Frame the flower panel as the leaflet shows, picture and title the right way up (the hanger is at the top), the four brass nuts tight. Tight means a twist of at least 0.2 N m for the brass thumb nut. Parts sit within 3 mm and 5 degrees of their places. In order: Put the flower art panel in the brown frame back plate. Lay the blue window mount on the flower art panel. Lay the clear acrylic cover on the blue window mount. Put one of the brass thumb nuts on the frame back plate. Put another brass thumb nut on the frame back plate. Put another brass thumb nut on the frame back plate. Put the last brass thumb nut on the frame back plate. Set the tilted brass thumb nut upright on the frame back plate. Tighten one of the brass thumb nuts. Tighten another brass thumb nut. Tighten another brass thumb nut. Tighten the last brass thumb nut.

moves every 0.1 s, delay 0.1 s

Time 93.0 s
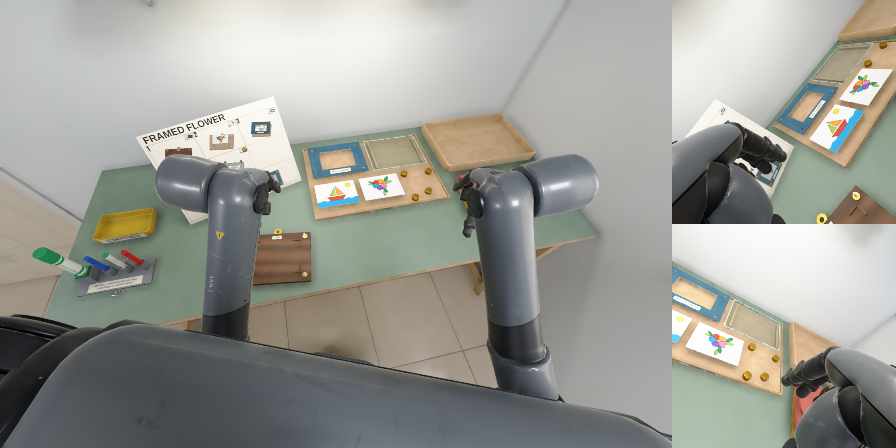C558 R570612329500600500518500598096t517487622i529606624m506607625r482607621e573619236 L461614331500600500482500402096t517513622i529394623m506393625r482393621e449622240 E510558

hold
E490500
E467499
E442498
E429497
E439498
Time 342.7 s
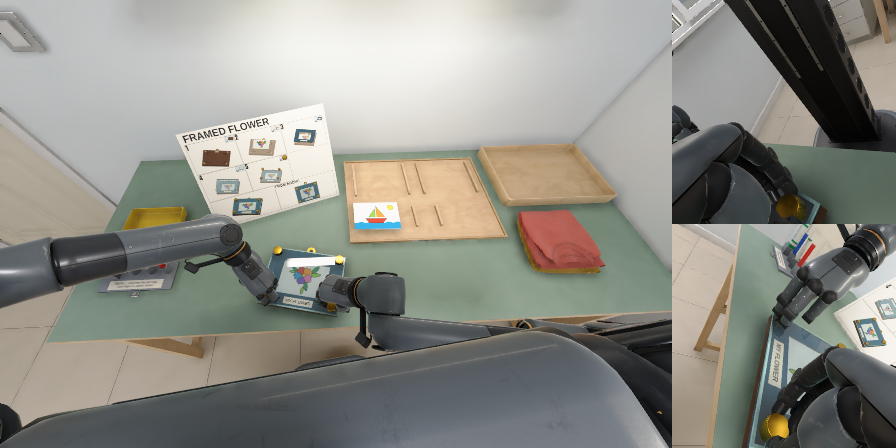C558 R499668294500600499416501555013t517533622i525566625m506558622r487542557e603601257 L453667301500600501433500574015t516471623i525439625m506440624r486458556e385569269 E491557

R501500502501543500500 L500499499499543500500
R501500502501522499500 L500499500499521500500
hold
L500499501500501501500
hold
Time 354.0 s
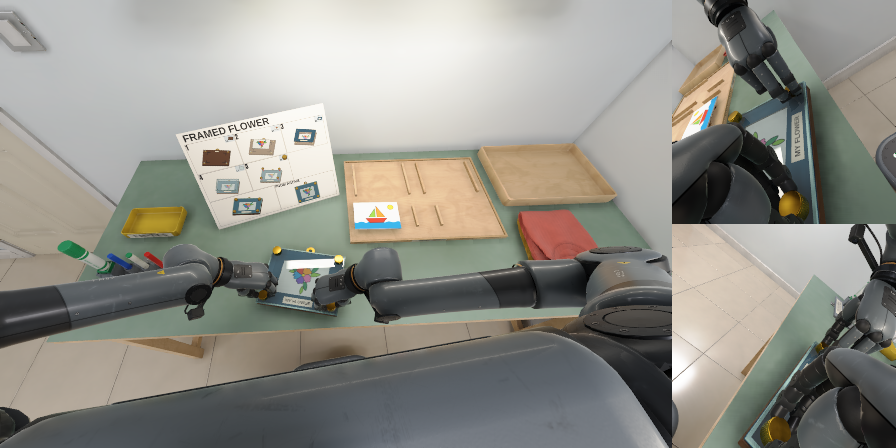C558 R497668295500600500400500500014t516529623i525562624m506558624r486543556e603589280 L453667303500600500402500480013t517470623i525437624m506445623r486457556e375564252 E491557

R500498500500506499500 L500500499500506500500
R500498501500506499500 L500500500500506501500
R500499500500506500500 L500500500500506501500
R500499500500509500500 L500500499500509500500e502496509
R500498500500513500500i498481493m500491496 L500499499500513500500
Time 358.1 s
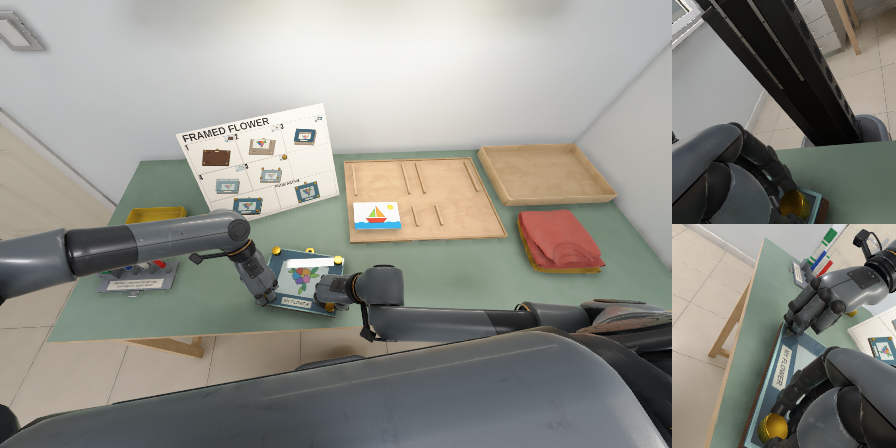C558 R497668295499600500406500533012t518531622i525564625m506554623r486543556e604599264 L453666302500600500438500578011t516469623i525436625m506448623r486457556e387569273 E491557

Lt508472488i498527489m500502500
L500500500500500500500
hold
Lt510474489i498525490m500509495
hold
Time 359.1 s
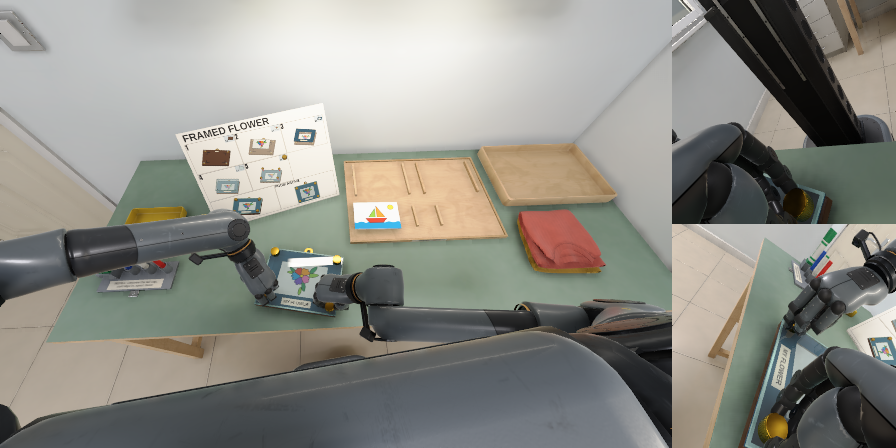C558 R497668295499600500406500533012t517531622i525564625m506555623r486543556e604599264 L453666302500600500436500577005t511465622i525435625m506453621r486457556e387569272 E491557

L499498500501495500500t501501499i500499499m500496500
L500498499501495500500t501504500i500497499m500493500r500500501
L500498499500496500500t503511501i501493499m500485501r500501505
Ri498475489m500498500 Lt504511502i501493499m500480502
Lt504506502i500498500m500482503r500501505
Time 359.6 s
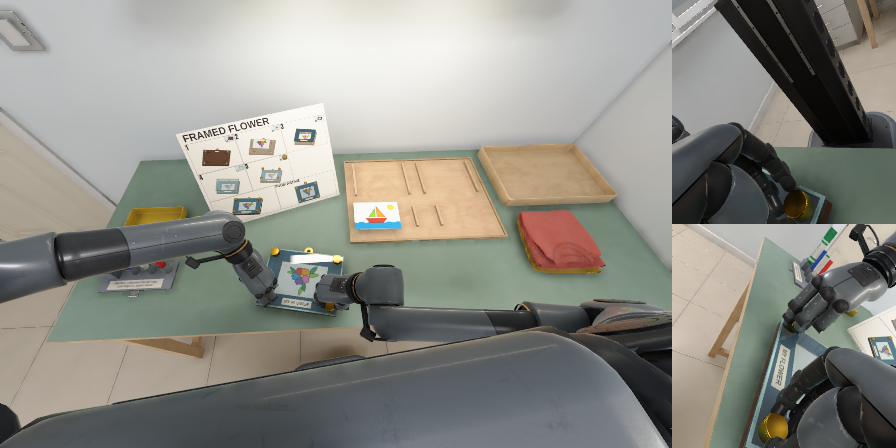C558 R497668295500600500406500534012t517531622i525564625m506555623r486543556e604599264 L453666302499600500430499571017t512471622i526430625m506444621r486457558e386568270 E491557

Li500502500m500492502r500501505
Rt505523492i498479492m500498499 L500500500i500504500m500499501r500501505
R499498499t502510497i499491497m500499499 L498500498500497500500r500501504
R499497499501499500500t500499500i500501500m500501500 L495500496500493500500i500501500
Ri500501500 L495500496500486499500
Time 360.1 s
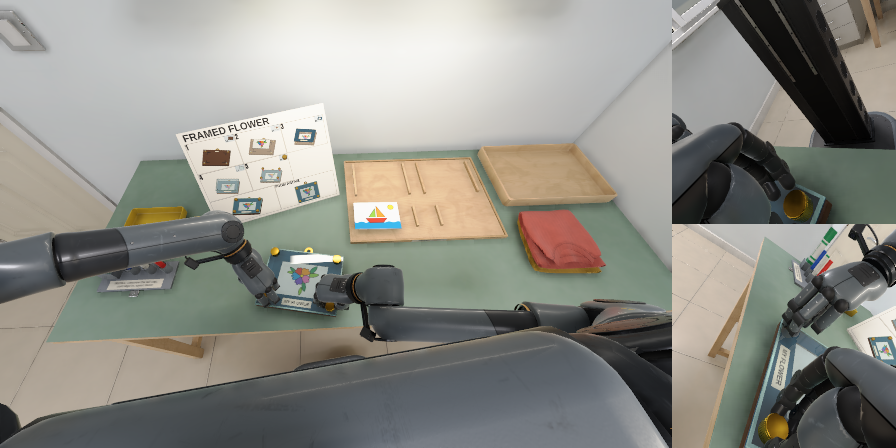C558 R497668295500600500406500534012t517531622i525564625m506555624r486543556e604599264 L453666302500600500428500570031t516477624i526430624m506429624r487459566e385568270 E491557

R499498500500498500500t500498500i500501500m500502500 L498499498500479499500
R500499499500497499500t500498500i500501500m500503500 L499498500500479500500
R500500499500496499500t500496500i500504500m500506500r500500501 L500498500500483500500
R501500500500491500500t500493500i501505499m500512500r500499505 L500498501500485500500
R501499500500484500500t500496501i500503500m500511501 L500499501500486500500
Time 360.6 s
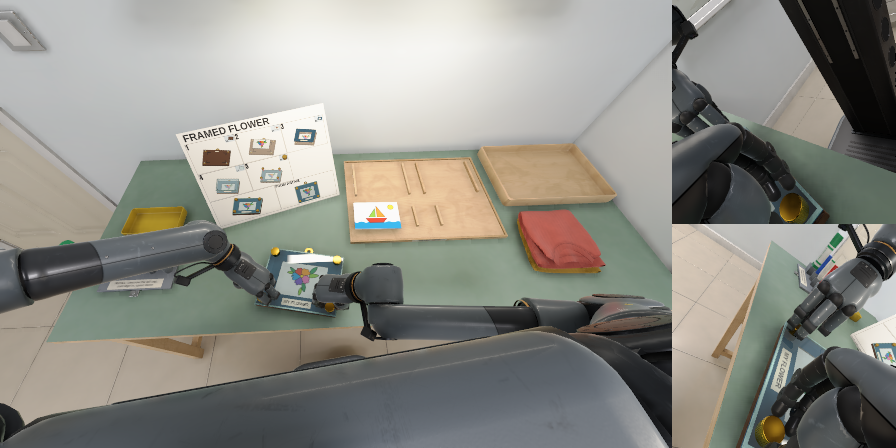C558 R497667295500600501404500529020t517527622i525568625m506559624r486543556e604598266 L452665301500600500410500544031t516477624i526430624m506429624r487459566e380566263 E491557

R500499499499478500500i500501500r500499505 L500500501501486500500e496494494
R499500499499476500500i500499500r500499505 L500502500501486500500
R500500500500484500500m500501500 L500502500500491500500
R501500500500494500500r500499504
hold
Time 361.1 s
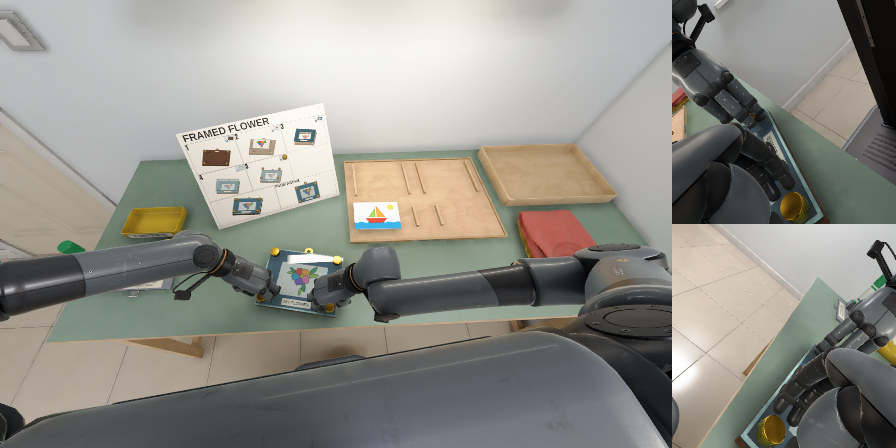C558 R497667294500600501400500496030t517523623i526570625m506570625r487541564e603588282 L452666301500600500402500521031t516477624i526430624m506429624r487459566e378564259 E491557

L500499499
hold
hold
L500501500500499500500
R500501500 L500501500
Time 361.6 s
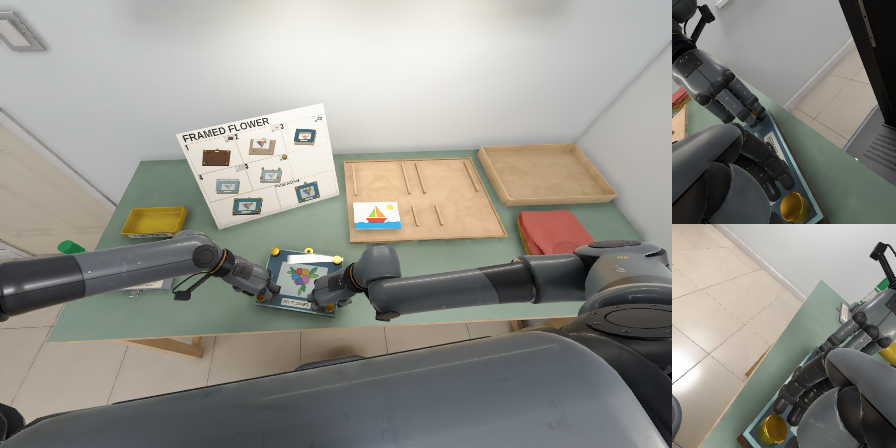C558 R497667295500600501400500495030t517523623i526570625m506570625r487541567e603588282 L451666301500600500402500521031t516477624i526430624m506429624r487459567e378564259 E491557

L500501500500500500500
L500501500
R500501500
hold
hold
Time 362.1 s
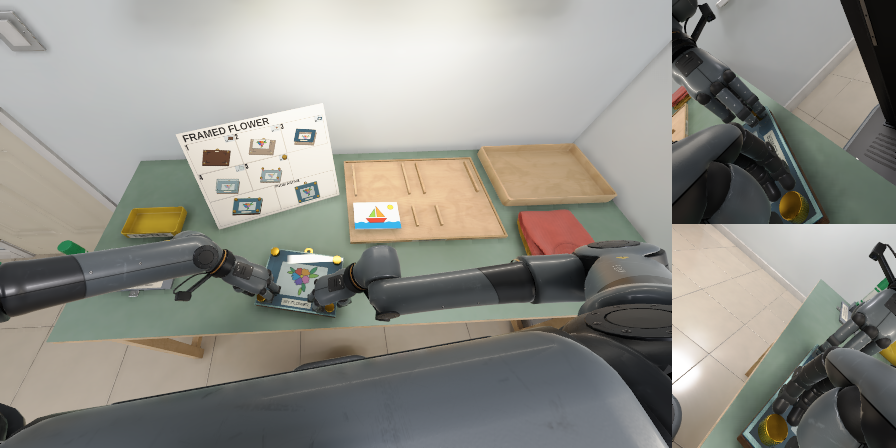C558 R497667295500600500400500495030t517523623i526570625m506570625r487541567e603588282 L451666301500600500402500520031t516477624i526430624m506429624r487459566e378564259 E491557

hold
R499499498499500500500t500504500i500495500m500495500 L500500498t500495500i500504500m500504500
R498498497499501500500t500505500 L501500497
Ri499494500m500495500 Lt500495500i500504500m500505500
R500500499500502500500t500504500i499494500m500495500 L500500499t500496500i500505500m500505500
R500501500500502500500t500504500i499494500m500495500 Lt500496500
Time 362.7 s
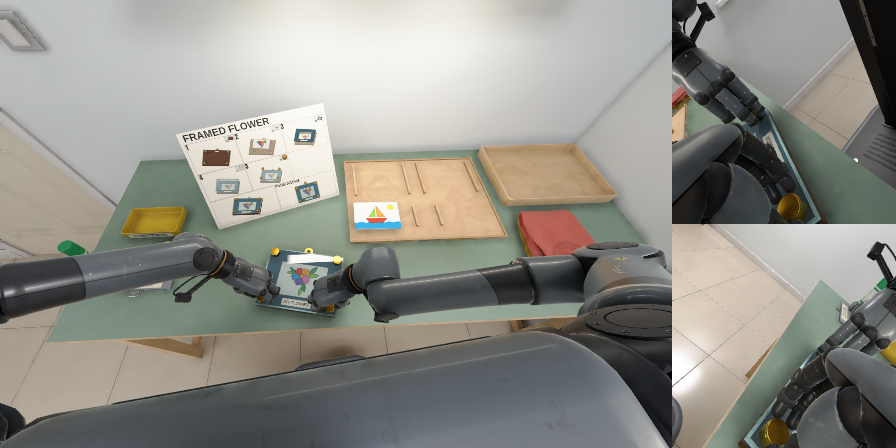C558 R497667294500600500400500495022t517527623i525566625m506566625r487541567e603589282 L452666300500600500402500520023t516473624i525433625m506433624r487459567e378564258 E491557

R500502500500503500500t500499500i500499500m500495500 Lt501494498i500502499m500502499
R500502500500505500500t501506498i500495498m500497498 Lt502482494i499507497m500506497r500500497
R501501500500506500500t502520494i499489496m500493496r500500497 Lt504473490i499512496m500511495
R501500501500509500500t504531488i499483494m500488493 Lt503476491r500500497
R501500501500511500500r500500497 Lt504475490i499513496m500511495r500500497
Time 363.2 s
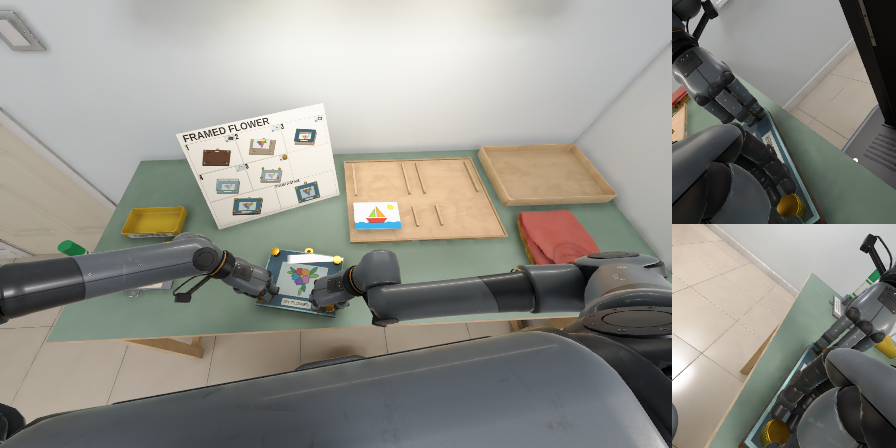C558 R497668294500600499400500503017t517528623i525563625m506561624r487541566e604591278 L452666300500600500402500520016t516469623i525435624m506436624r487459564e378564258 E491557

R500500501500512500500t503524492i499486495m500491496r500500497 Lt504476491r500500497
R500501500500512500500t504526490i499483494m500491496r500500497 Lt504478492r500500497
Rt505526490m500490496r500500497 Lt503484494i499509497m500507497r500500497
R501505500500503499500t503516494i499490497m500492497r500500497 Lt502487496m500507498
R501505500500501499500t504517493m500492496 Lt502486495i499507498m500508497r500499498
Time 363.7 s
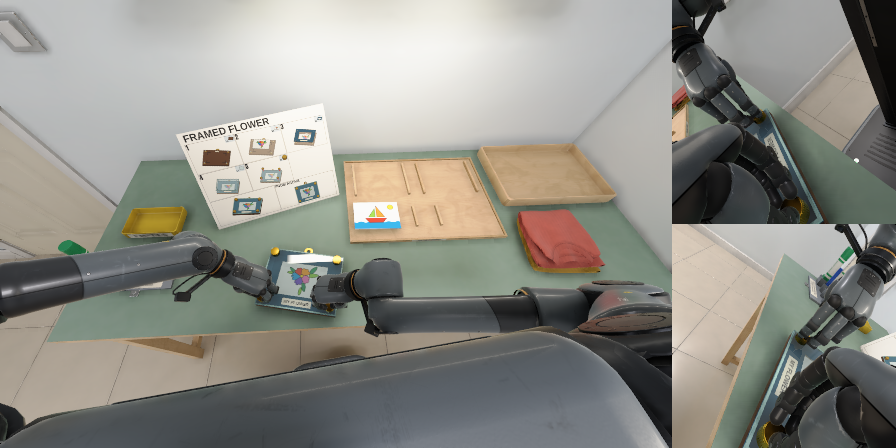C557 R496667294499600500402499521005t516537621i525558623m506558623r487541561e604596270 L452665301500600500402500520006t516462621i525440623m506439623r487459560e378563259 E491557

Rt504518493i499491497m500492496r500501498 Lt502487496i500506499m500507498r500499498
R501505500500501499500t504519492i499490496m500491495 Lt502491497i500504500m500505498
R501505501500507499500t504520491r500501499 Lt502493498i500502500m500504499r500499499
R501505501500513499500 Lt501496499i500501500m500502499r500499499
R502505501500516499500t505522490i499489495m500490494r500501499 Lt501498499i500499500m500501499
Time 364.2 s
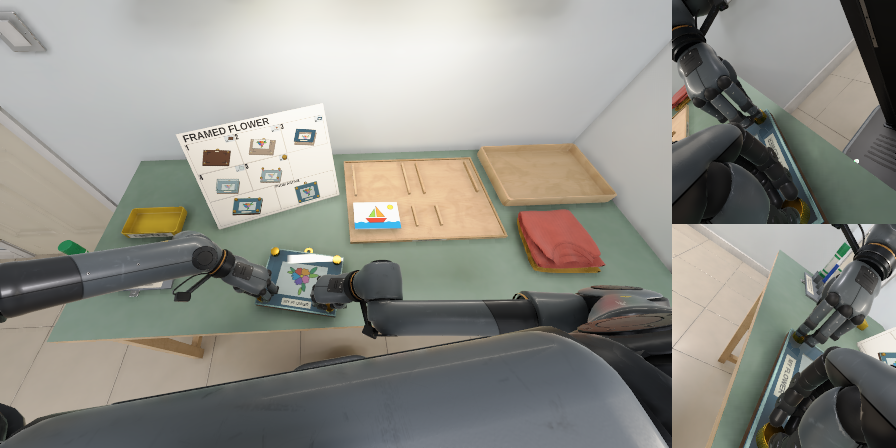C557 R496666294500600500404500526004t515537621i524557623m506558623r487542558e604597268 L452665301500600500402500520005t516462622i525441623m506439624r487458557e377563259 E491557

R502505502500515499500 Lt501500501i500498501m500500499
R502505502500510499500t506523489m500489494r500501499 Lt501502501m500499500r500500501
Lt501500500m500501500
Li500499500m500501500
Lt501501500
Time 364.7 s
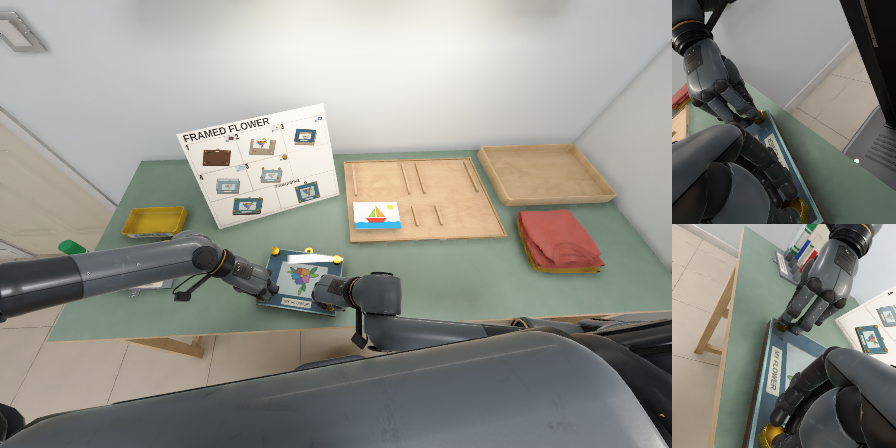C557 R496667294500600500411500545004t513537621i524557623m506559623r486543557e602602258 L452665301500600500402500520006t516462622i525440624m506439623r486458557e378563259 E491557

R502505502500501499500
R502505502500505499500 Lt501499500
R502505502500509499500 Lt501497499i500501500m500502499
R502505503500511499500 Lt501496499r500500499
R502505503500511499500 Lm500503499
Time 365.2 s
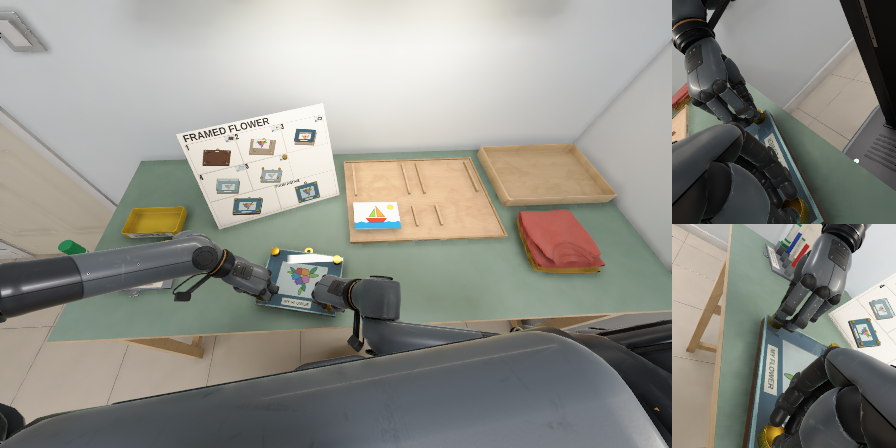C557 R496667294500600500414500552004t512537621i524556623m506559623r486543557e601604255 L452665301500600500402500520006t516462621i525440623m506439623r486457557e378563259 E491557

R502505503500508500500
hold
hold
R502504503500505499500
R502504503500509499500 Lt501497499m500502499
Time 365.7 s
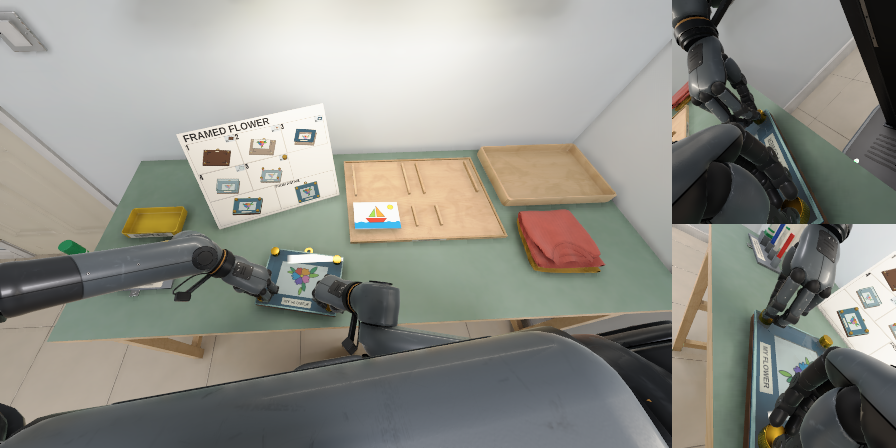C557 R496667294499600500419499559004t512537621i524556623m506559623r486543557e600606251 L452665301500600500402500520006t516462621i525440623m506439624r486458557e378563259 E491557

R503504503500510499500
R503504503500510499500
R503504503500507499500
hold
hold
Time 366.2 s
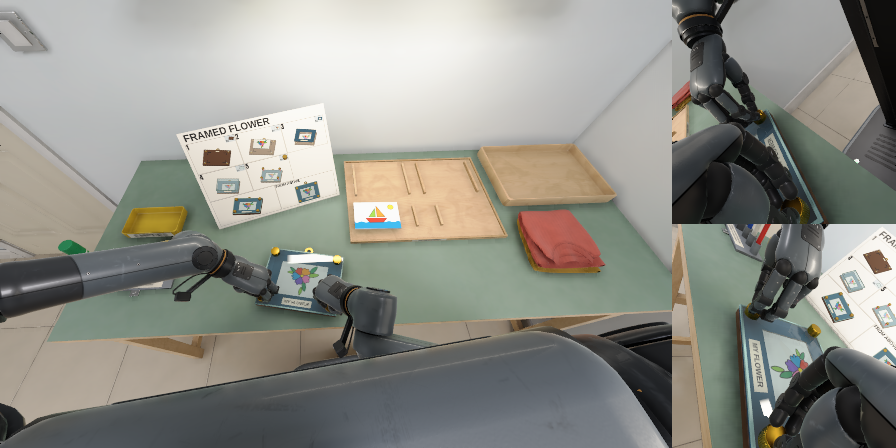C557 R496667294499600500428500570004t511537621i524556623m506559623r486543557e597609244 L452665301500600500402500520006t516462621i525440623m506439623r486458557e378563259 E491557

R503504503500505499500
R503504503500509499500
Lt502496499m500503499
R503504503500503499500
hold
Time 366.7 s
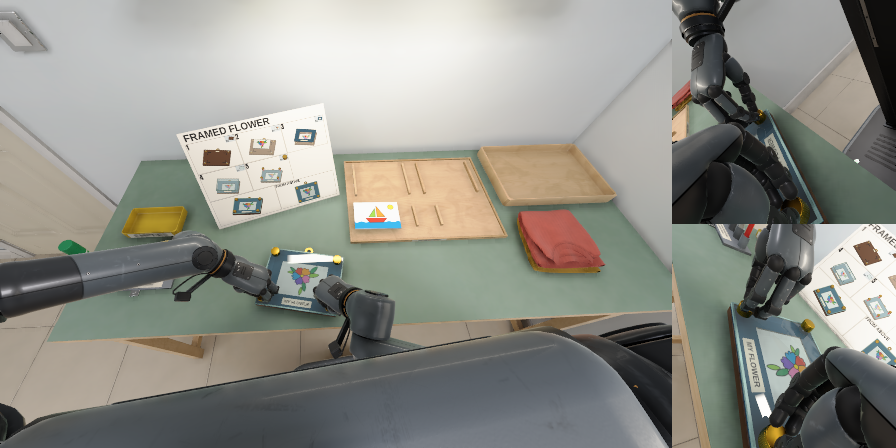C557 R496667294499600500433499575004t510537621i524556623m506559623r486543557e595610241 L452665301500600500402500520006t516462621i525440623m506439623r486458557e378563259 E491557

hold
R503504503500504499500
R503504503500507499500
hold
hold
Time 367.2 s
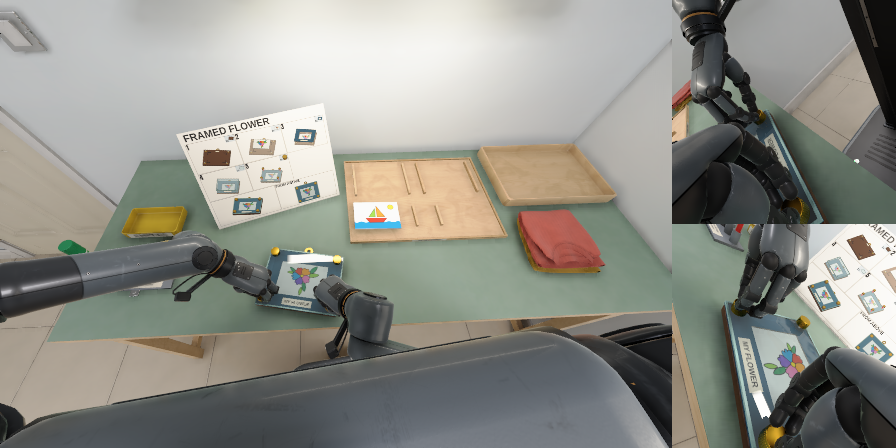C557 R496667294499600500438499578004t510537621i524556623m506559623r486543557e593611239 L452665301500600500402500520006t516463621i525440623m506439623r486458557e378563259 E491557

R500500501500500500500
hold
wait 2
R500500500500500500500
hold
hold
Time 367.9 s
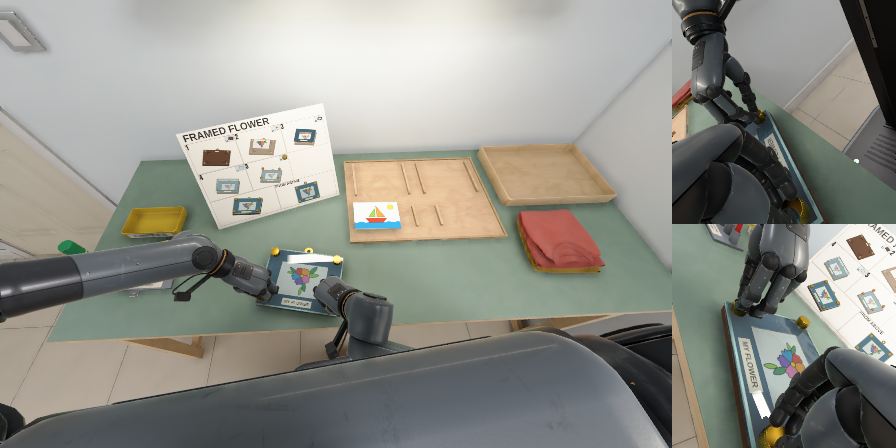C557 R495667293499600500437499578004t510537621i524556623m506559623r486543557e593611238 L452665301500600500402500520006t517463621i525440623m506439623r486458557e378563259 E491557

hold
R500500501t510523491
R501502502500499499500t509519493i499492497m500491495r500499501
R503504503500497499500t506506499i500501500m500499499r500498504
R503504503499496499500t507491503i501511502m500508501r500499505
R503503503499496499500t506486503i501514502m500511502r500498507
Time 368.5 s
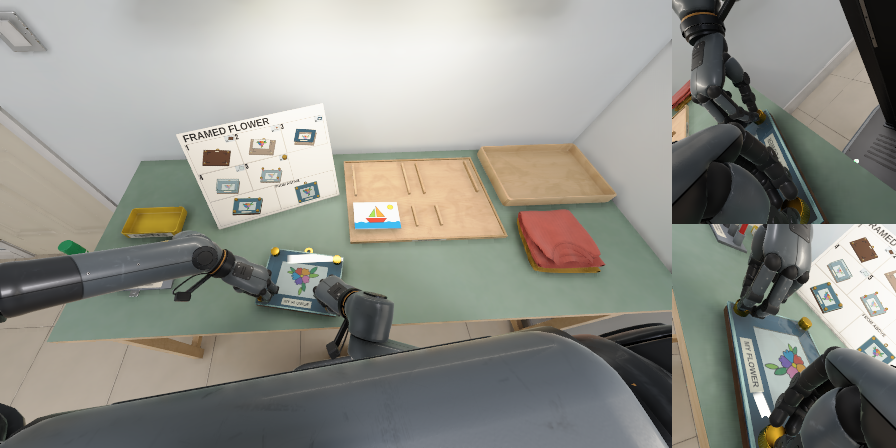C557 R495667294499600500436499577004t510537621i524556623m506559623r486542557e594610240 L452665301500600500402500520006t517463621i525440623m506439623r486458557e378563259 E491557

R501503502500496500500t504485503i501515502m500511502r500499507
R500503499500496500500t504484502i501507500m500505500
Rt503484502i500501500m500501500r500500502
Rt503487501
Rt499500500
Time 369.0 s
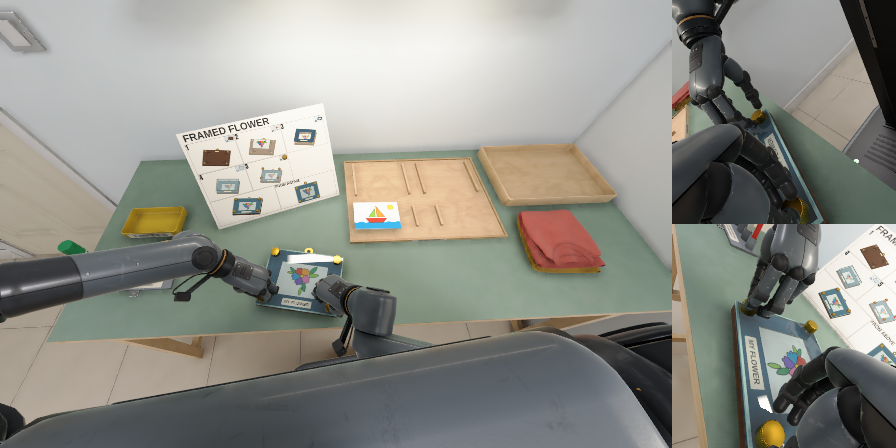C557 R496667294500600500430500571033t518521624i526571624m506570624r487540567e596609243 L452665301500600500402500520006t517463621i525440623m506439623r486458557e378563259 E491557

Rt498505500
hold
Rt499504500
R500501499t500506500i500495500m500495500 Lt502489496i500505498m500506497r500500501
R499503498t500506500 Lt503478491i499510497m500511495
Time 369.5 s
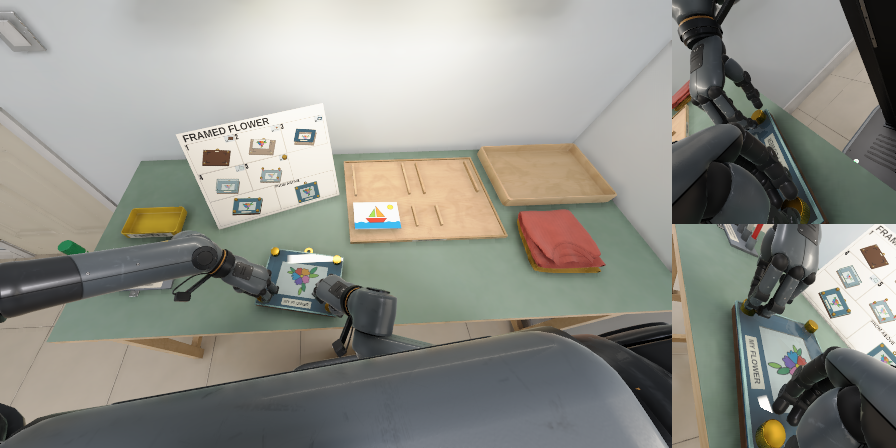C558 R496667294500600500430500571031t517522624i526570625m506570625r487540567e596609243 L452665301500600500402500520006t517463621i525440623m506439623r486458557e378563259 E491557

R499503498t500506500i499495500m500495500 Lt504475489i499511496m500512494
Rt500505500i500495500m500495500 Lr500500499
Rt500504498i500498499m500498499
R500501500t501514496i500494498m500495498r500500498 Lm500513494
Rt503522492i499490497m500492496r500500497 L499505499500504500500
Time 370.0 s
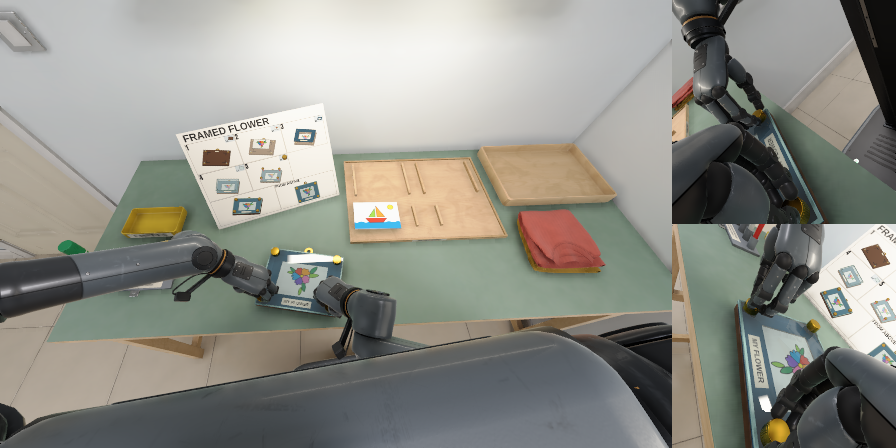C557 R496668293500600500430500571019t517528624i525565625m506563625r487540567e596609242 L452665301500600500402500520005t517462622i525441623m506439624r486458557e377563259 E491557

Rt503523492i499489497m500491496r500500497 L499505499500510500500
Rt503523492i499488496m500491496r500500497 L499505499500515500500
Rt502519494i499489497m500492497r500500497 L499505498500517500500
Rt502515495i499491497m500495497r500500497 L499505498499513500500
Rt502513496i499492498m500496498r500500497
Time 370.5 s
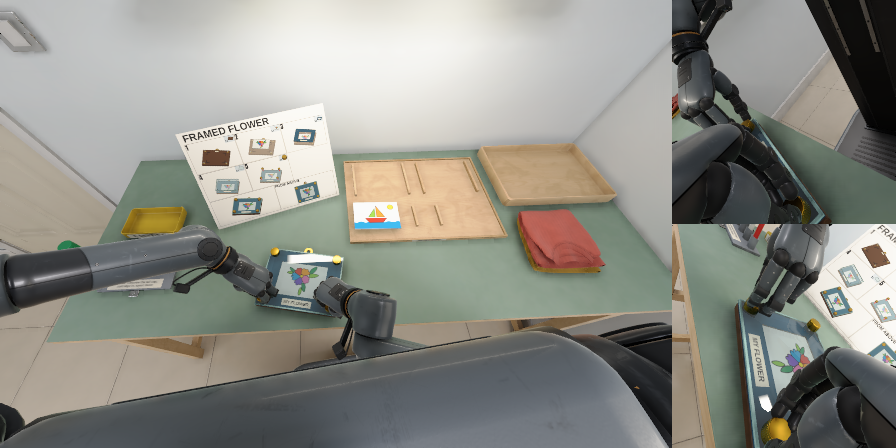C558 R496668293500600500430500571016t517531623i525564624m506562624r487540563e596609242 L452665301500600501406499535005t518462622i525441623m506440624r486458556e379565261 E491557

Ri499493497r500500497
Rt502513496i499493498 L499505498500501499500
Rr500501498
Rt502515496i499492498
Rt502516495i499491497m500495498
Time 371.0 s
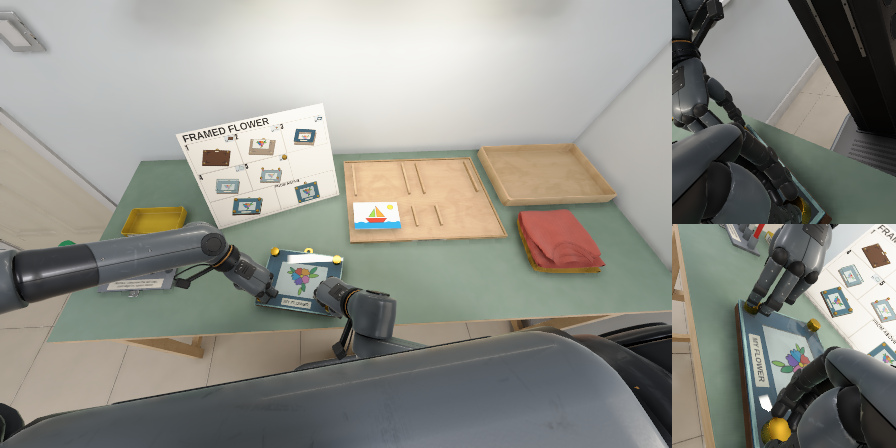C558 R496668293500600500430500571017t517530623i525564624m506562623r487541558e596609242 L452665301500600500409500542005t519461622i525441623m506440624r486458556e380565263 E491557

Rr500501499 L499505498500502500500
L499505497500507500500
L499505497500512500500
L499505497499514500500
L498505497499514500500
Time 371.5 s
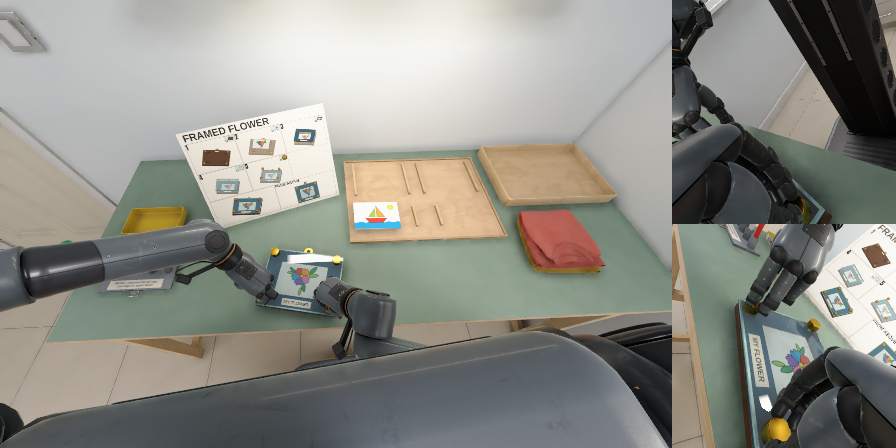C558 R496668293500600500430500571016t517530623i525564624m506562623r487542557e596609242 L452665301500600501415499552004t519461622i525441623m506440623r486458556e381566264 E491557

Rt502518494i499491497m500494498r500501499 L498505497499509499500
hold
Rt503520493i499489497m500493497 L498505497500502500500
Rt503523492i499488496m500491496
Rt503524491i499487496
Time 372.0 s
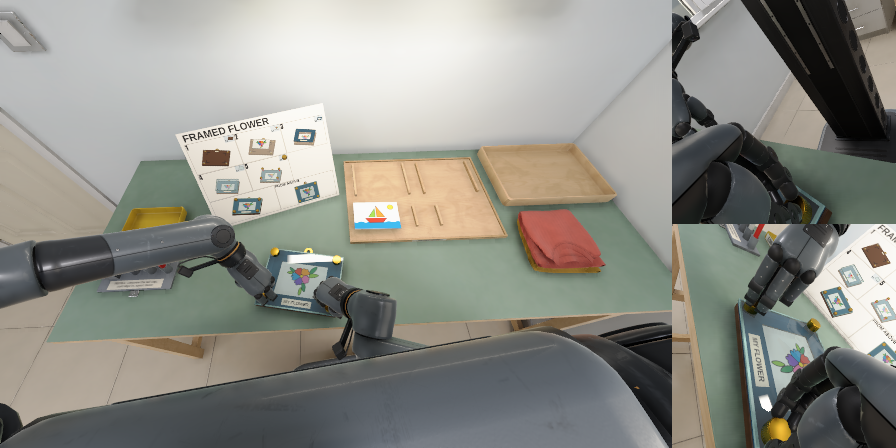C558 R496668293500600500430500571016t517531623i525564624m506562623r486543556e596609242 L452665301500600501421500561003t520460621i525441623m506441623r486458556e382567266 E491557

hold
Rt503520493i499488496m500493497 L498505496499507500500
Rt503522492i499487496m500492497 L498505496499513500500e506501510
Rt503518494i499488497m500493498 L497505498500516500500t501485492m500508495
Rt503519493i499488496m500493497 L496504499500516500500t503485492i499512496m500510495
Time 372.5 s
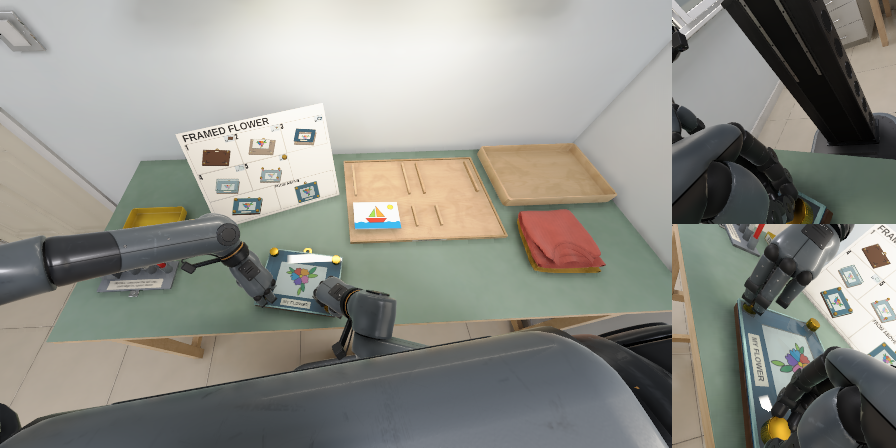C558 R496668293500600500430500571016t517531623i525565624m506562623r486543556e595609242 L452665300500600500429500570000t518451618i524443622m506445622r486458556e384567269 E491557

Rt503520493i499487496 L496504498500510500500
Rt502519494
Rt502518494i499488496 Lt503484492i499513496m500509495
hold
L499500500500500500500i499513496
Lt503483491i499514495m500510494
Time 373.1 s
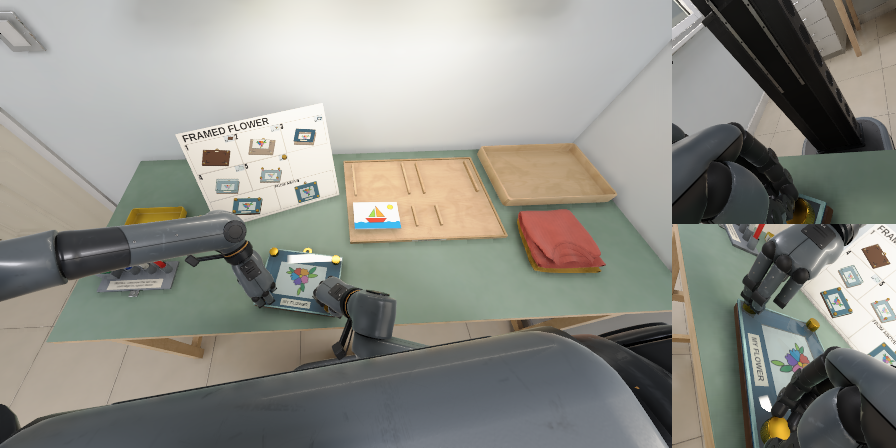C558 R496668293500600500430500571016t517531623i525565624m506562624r486543556e595609242 L452665300501600500437500578000t518451618i524443623m506447623r486458556e385568271 E491557

L499501500
Li499514495
L500500500500500500500
Lt503482491m500510494
Li499515494
Lt503483491i499514495
L500500500500500500500t503483490m500511493
hold
Li499513495
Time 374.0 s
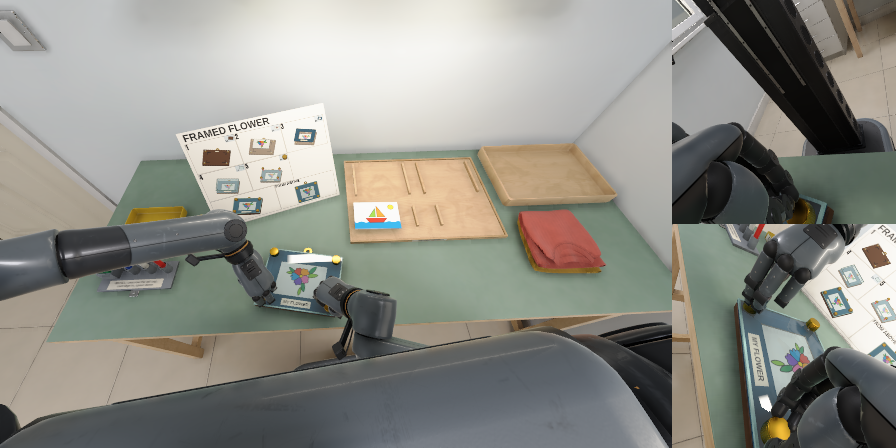C558 R496668293500600500430500571016t517531623i525565624m506562623r486543556e596609242 L453665300500600499437501578000t517451619i524444624m506447624r486458556e386568272 E491557

Lt502484489
hold
Rt502516495m500495498 L499501500501499500500t502487491i499510496m500509494r500500501
Rt501514496i499489497 L496504500501498500500t500502498i500499500m500499498r500501504
Rt501512497i499490497m500497499 L495505499501497500500t498521503i501486502m500487501r500502508
Rt501513496m500496498 L495504500501496500500t498528504i502482503m500486501r500500507
Rt502515495i499488496m500494498 L497504499501495500500t499522504i502481503m500483502r500500506
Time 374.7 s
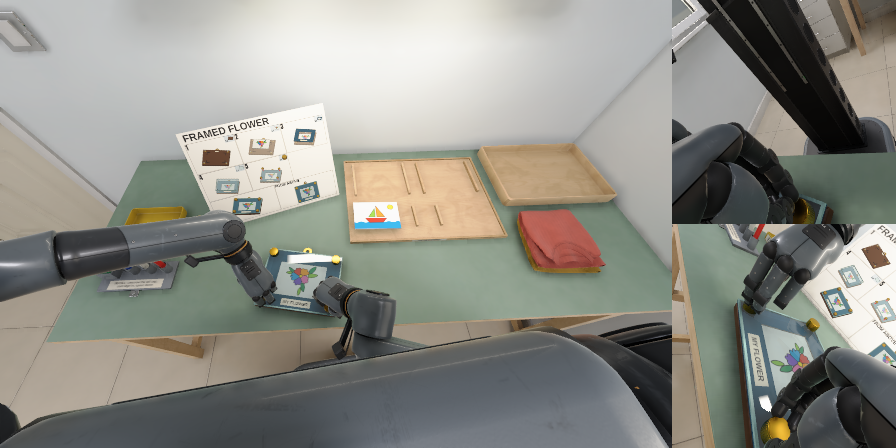C558 R496668293500600500430500571016t517531623i525565624m506562624r486543556e595609242 L452665300500600500435501576000t516456618i524443623m506444623r487459560e385568271 E491557

Rt502517494i499487496m500493497 L497503501501495501500t501521505i501492501m500491501r500501504
Rt503519494i499486496m500492497 L497503501500496501500t501518505i500499500r500501502
Rt503519493i499486495 Lt502519505i500502499
Lt500503501i500503499
Lt500497500m500501500
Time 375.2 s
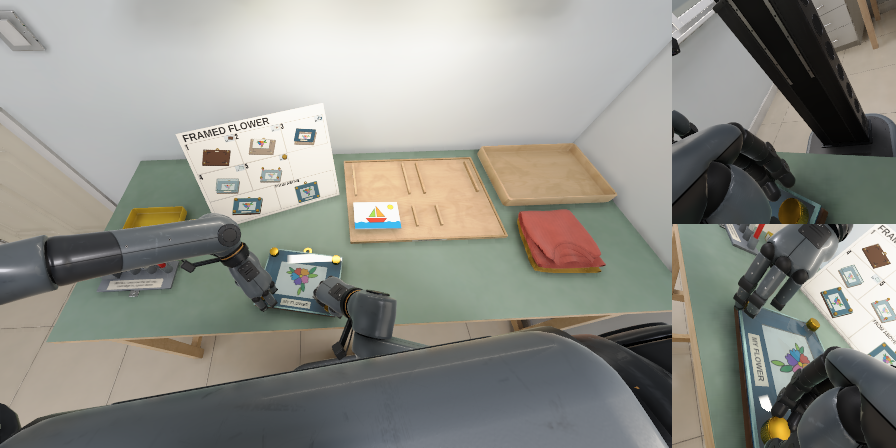C558 R496668293500600500430500571016t517531623i525565624m506562624r486543556e596609242 L452666300500600500430500571037t517482623i526427626m506429625r487460567e384567269 E491557

Rt502513496i499490497m500496498 Lt499494500
Rt502514496i499489497m500495498 L500500501500498499500i500501500
L498500502500494499500t500498500
Rt502517495i499488496m500494498 L497500502500489500500t500499501
Rt502520493i499486495m500493497 L499499501500482500500
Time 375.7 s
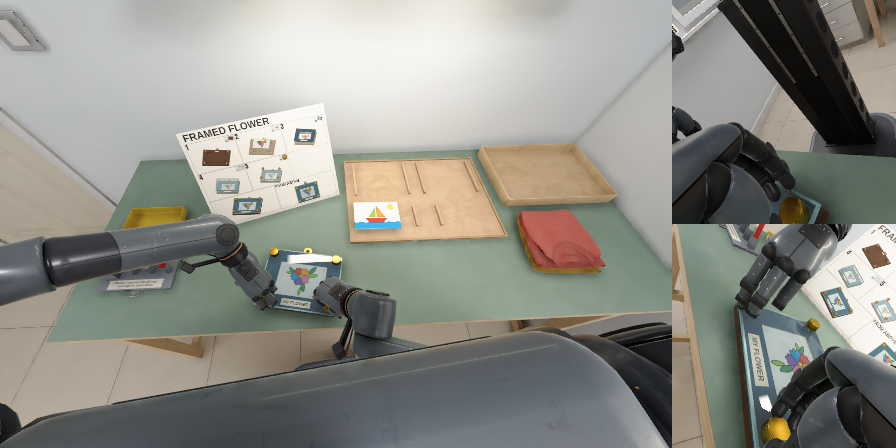C558 R496668293500600500430500571016t517531623i525565624m506562624r486543556e596609242 L451666300501600500427500568032t516478623i526429625m506430625r487460567e384567268 E491557

Rt503521493m500492497 L500499500500473500500t500499500
Rt503520493 L499500500500464500500
Rm500493497 L499499501500467500500e489491480
L500499500500482499500
Rt502514496i499490497m500496498 L501500500
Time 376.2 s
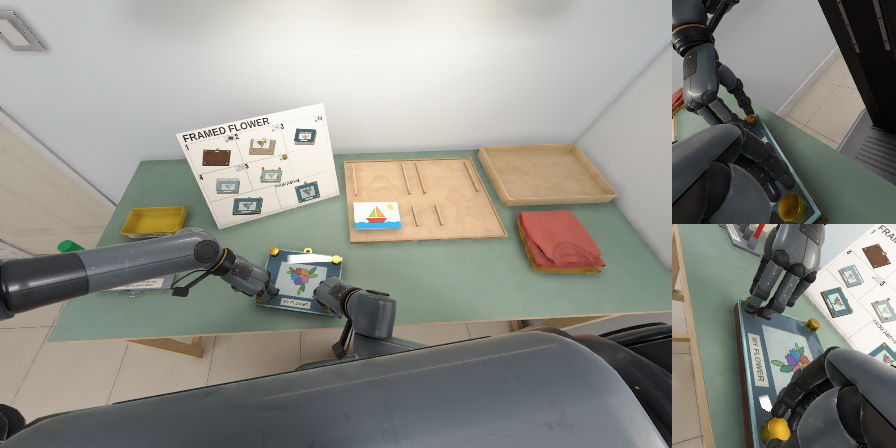C558 R496668293500600500430500571015t516531623i525565624m506562624r486543556e596609242 L451665301500600500403500524030t517476624i526429625m506430625r487460567e378564259 E491557

Rt502512497m500496499
Rt502515495i499489496m500495498
Rt503518494i499487496m500493498
Rt503520494m500493497 L500501500500500501500
Rt503518494m500494497
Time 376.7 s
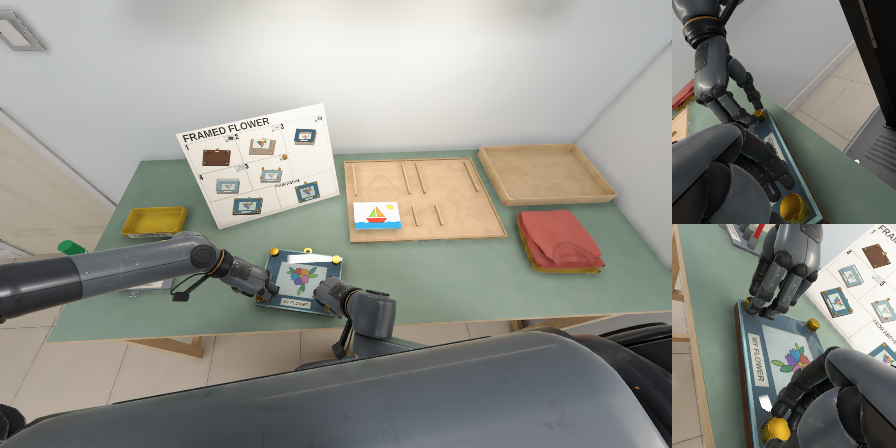C558 R496668293500600500430500571016t517531623i525565624m506562624r486543556e596609242 L451665301501600500402501520030t517476624i526429625m506430625r487460567e378564258 E491557

Rt502514496i499489497m500496498
Rt502512497 L500501500
Rt502514495m500495498
Rt502517495i499487496m500494498
Rt503519493m500493497
Ri499486495
hold
Rt503516495i499487496m500494498
R500500500t502514496i499489496m500495498 Lt500495500i499507500m500505500
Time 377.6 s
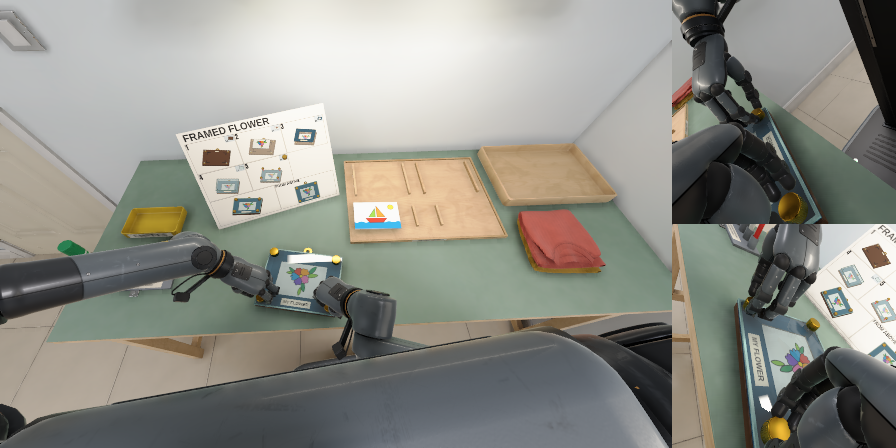C558 R496668293500600500430500571015t517531623i525565624m506562624r486543556e596609242 L451666301500600500402500520030t517476624i526429625m506430625r487460567e378564258 E491557

Rt503517495i499487496m500494498 L501499499500501500500
Rt502513497i499489497m500496499 Li499507499m500505500
L500500500501502500500t500496500i500502499m500506500
Rt502514496m500496498 Lt500496500
Rt502515495i499488496m500495497 L500501500500502500500t500501500i500502500m500501500
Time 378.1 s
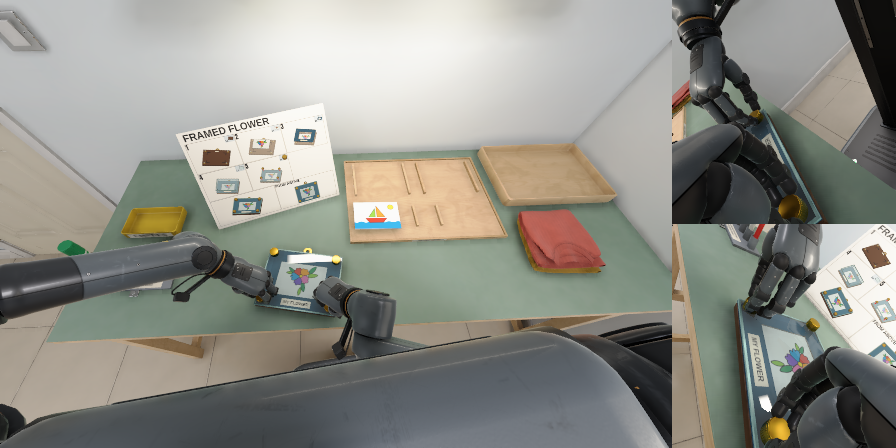C558 R496668293500600500430500571016t517531623i525565624m506562624r486543556e596609242 L451666300500600500402500522020t517472624i525435625m506436625r487460567e378564258 E491557

Rt503516495m500494498 L500501500500504500500t501490497i499508498m500505497r500500499
Rt502513496i499489496m500496498 L500501500500505500500t502480493i499513496m500510495r500500497
Rt502510497i499490497m500497499 L500501500499507500500t502477492i499513496m500511495
L500501500499510500500t503476491i499514495m500511495r500500497
Rt502511497 L500501499500512500500t503474490i499515495m500512495r500500497
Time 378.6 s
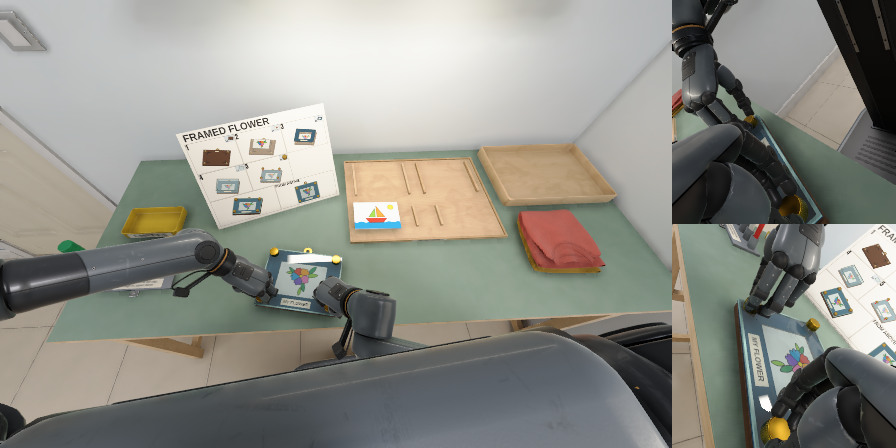C558 R496668293500600500430500571016t517531623i525565624m506563624r486543556e596609242 L451666300500600500404500529015t517469623i525436625m506438624r487460564e378565260 E491557

Rt502513497m500496499 L500502499500512500500t502480493i499512496m500510496r500500497
Rt502513496 L499504499500510500500t502487496i499508498r500500497
Rt502515495i499488496m500494498 Lt501486495
Rt502517494i499487495m500493497 Lt501485494i499508498m500509496r500499498
Rt503516495i499487496m500494497 Lt501484493
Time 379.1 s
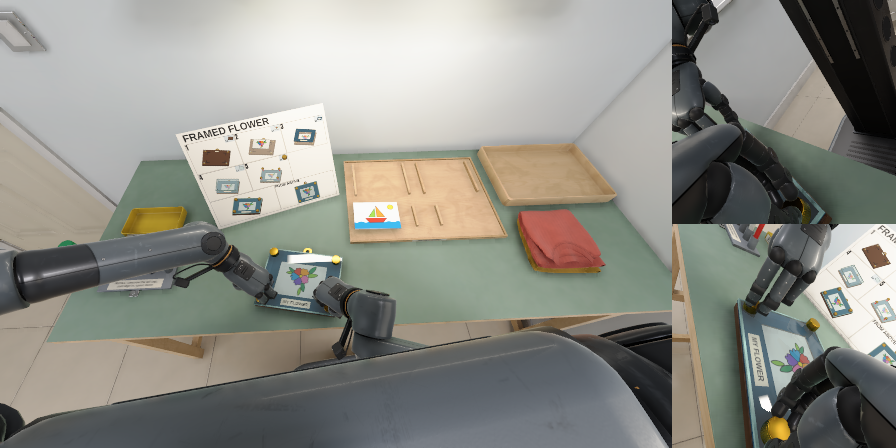C558 R496668293500600500430500571016t516531623i525565624m506562624r486543556e595609242 L451665301501600501411500546005t518463622i525441623m506441624r487459559e380566262 E491557

Rt502514496i499488496m500495498 Lt501483493i499509497m500510495r500499499
L498504499500503501500t502482492r500499499
L499504499500509501500
Rt503516495i499487496m500494498 L499504499500513500500t502480491i499510496m500511494
Rt503518494i499486495m500493497 L498504498500514500500
Rt503519493i499485495 L498504498500512500500t501478490i499511496m500511494r500500499
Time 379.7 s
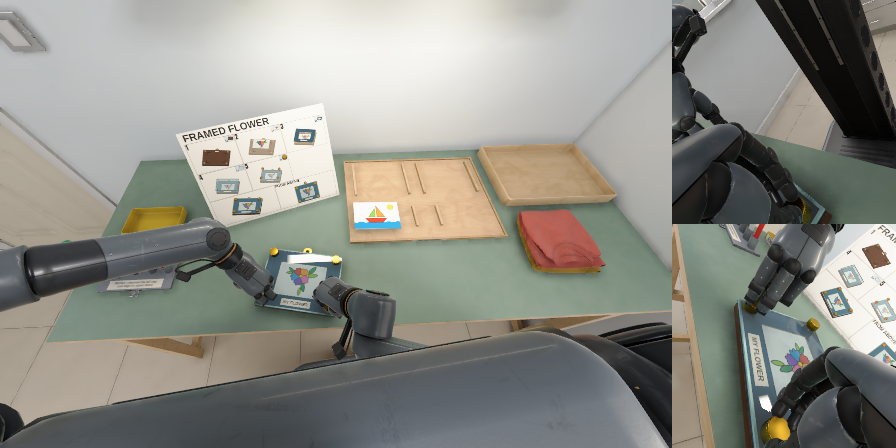C558 R496668293500600500430500571016t517531623i525565624m506562624r486543556e595609242 L451665301501600501418500557004t519462621i525442623m506441624r487458558e381567264 E491557

Rt503517495i499486496
Rt503518494 Lt501477489i499512495m500511494
Rt503519493i499485495m500493497
Rt503519494
Rt503516495i499486496m500494498 L498505498500504500500
Rt503517494i499486495 L498505498500510500500e505501508
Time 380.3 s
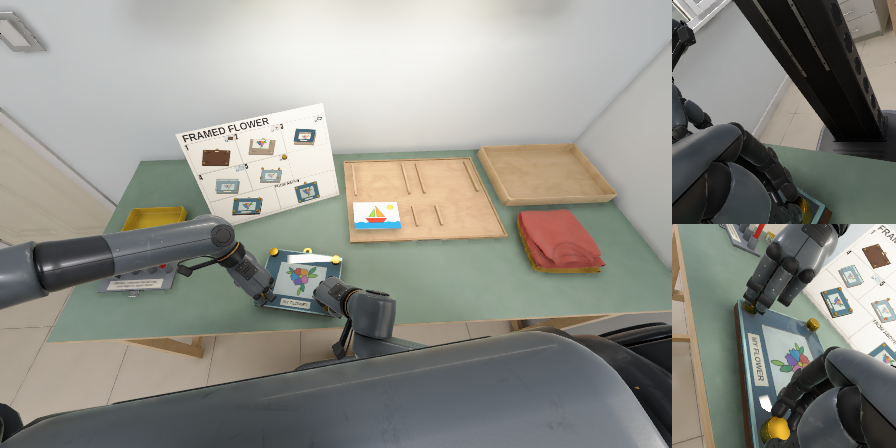C558 R496668293500600500430500571015t517531623i525565624m506562624r486543556e595609242 L451665301501600501422500563003t520461621i525441623m506442623r487458557e382567266 E491557

L498505497499514501500
Rt502516495 L496503499500515501500t501487494i499510497r500499499
L496503499500513500500
Lt502486493i499513496m500510495
Lt502485493i499514496m500511495
